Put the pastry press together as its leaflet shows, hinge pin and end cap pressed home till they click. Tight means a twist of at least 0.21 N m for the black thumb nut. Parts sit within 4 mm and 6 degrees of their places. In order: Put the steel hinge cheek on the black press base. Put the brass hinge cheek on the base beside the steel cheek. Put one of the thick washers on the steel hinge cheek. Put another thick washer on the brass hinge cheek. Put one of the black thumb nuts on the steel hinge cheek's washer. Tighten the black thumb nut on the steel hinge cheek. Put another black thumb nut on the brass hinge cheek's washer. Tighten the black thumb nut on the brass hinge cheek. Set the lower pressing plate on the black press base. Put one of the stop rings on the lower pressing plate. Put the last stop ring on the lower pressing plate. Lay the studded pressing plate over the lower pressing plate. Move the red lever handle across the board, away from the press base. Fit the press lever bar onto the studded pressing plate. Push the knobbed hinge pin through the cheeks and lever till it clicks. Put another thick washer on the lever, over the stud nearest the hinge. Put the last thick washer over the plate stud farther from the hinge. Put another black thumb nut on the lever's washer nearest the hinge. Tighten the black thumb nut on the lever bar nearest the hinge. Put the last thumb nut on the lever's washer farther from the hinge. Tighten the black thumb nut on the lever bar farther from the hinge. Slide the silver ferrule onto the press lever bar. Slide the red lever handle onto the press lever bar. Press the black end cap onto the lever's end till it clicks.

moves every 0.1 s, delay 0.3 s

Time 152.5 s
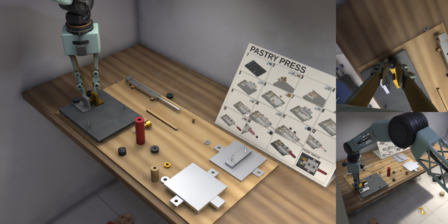C537 R426691544500600500600500506025e369543462

R500500500500539500500
R500500500500525500500
R500500499500510500500
hold
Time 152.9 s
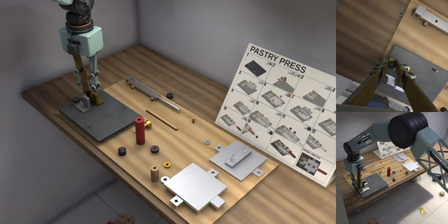C537 R426691544501600500586500449028e369544462

R500500500
R499500500500501501510
R500500500500501500507
R500500500500500500500
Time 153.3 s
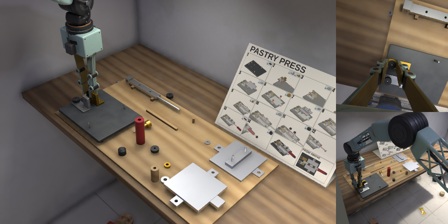C537 R426691544501600501577500437027e369543462

hold
hold
hold
R500490500
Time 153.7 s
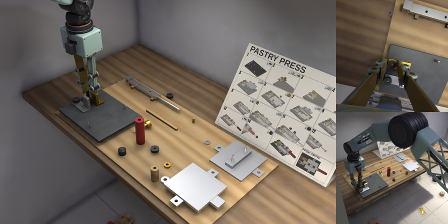C537 R426691544500600501577500437034e369543462

R500480500
R500473500
R500474500499500500540
R500474499499500500540
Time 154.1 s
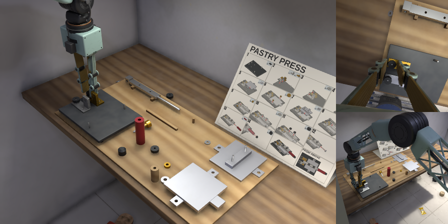C537 R426689544500600501577500436034e369543461

R502475497500501500540
R509485490500504501540
R516494481499508501540
R526500470499513501540
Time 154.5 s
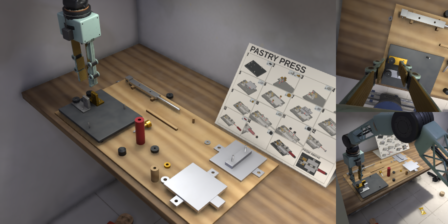C537 R426677544501600501577500436053e366536459

R533500461500516500540
R538500456500518500537
R538500456500519500500
R539500456500519500500
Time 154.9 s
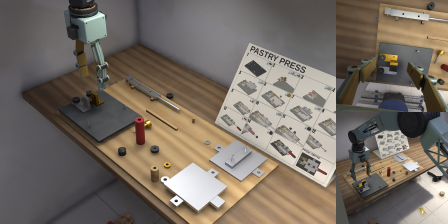C537 R435674534500600500567500426110e370533454

R538499455499518500500
R539500455499518500500
R538501455499518500500
R538500454499519500500
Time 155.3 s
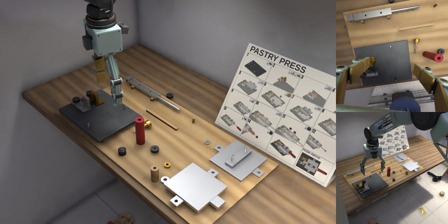C537 R449674517500600501546501411140e380529442

R538500455499519499500
R539500455499518499500
R538500455499518499500
R539500455499518499500
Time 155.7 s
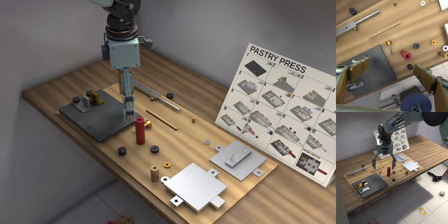C537 R466674497499600501519501402140e390528431

R538500455499518499500
R538500455499519500500
R538500455499519500500
R539501456499518499500
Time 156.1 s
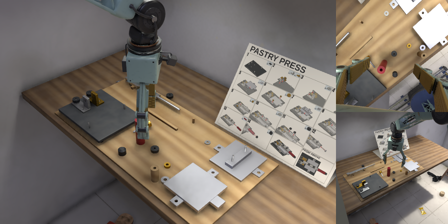C537 R483674477500600501491501400140e400529419

R538500455499518499500
R539500455499518499500
R538501455499518499500
R536500458499518499500
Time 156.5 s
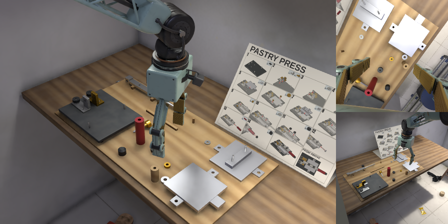C537 R502674455499600501460500408140e409533408

R533501461499516499500
R527506470499512498500
R517512480499508498500
R508521492499504498500
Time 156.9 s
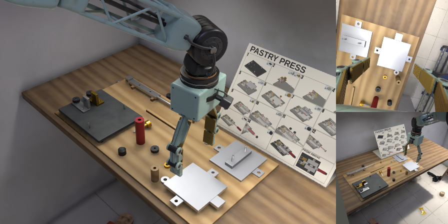C537 R516674438498600501439499421140e419540397

R503529498
R500532500
R499530500
R499521500
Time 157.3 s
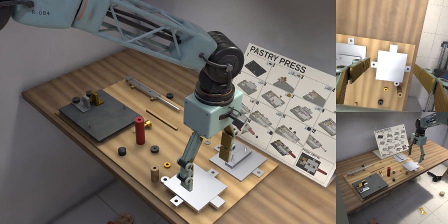C537 R525681429499600500428500430140e424546392

R500513501
R500506501
R500501500
hold
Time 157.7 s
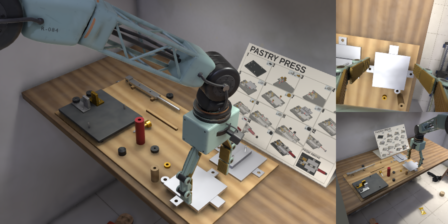C537 R524691429500600500428499430140e426552393

hold
R500503500
R500506500
R500511500
